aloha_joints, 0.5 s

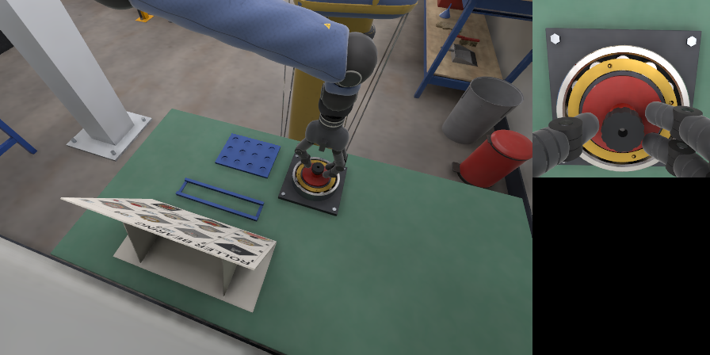R joints 81 29 -107 117 -75 -17 102, 578 -68 96, 0 0 -100, 27 96 0, 40, tips 0 -32 176, 15 31 178, -15 31 178. Torso joints 908. Base. Camera 1048 -172 707, -56 -6 -83, -11 99 0
[1.414, 0.504, -1.864, 2.038, -1.302, -0.297, 1.786, 0.26, 0.000, -0.032, 0.176, 0.015, 0.031, 0.178, -0.015, 0.031, 0.178, 0.908, 0.000, 0.000, 0.000]

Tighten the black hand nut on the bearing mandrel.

[1.463, 0.498, -1.926, 2.040, -1.240, -0.273, 0.828, 0.26, 0.000, -0.031, 0.176, 0.015, 0.031, 0.178, -0.015, 0.031, 0.178, 0.907, 0.000, 0.000, 0.000]
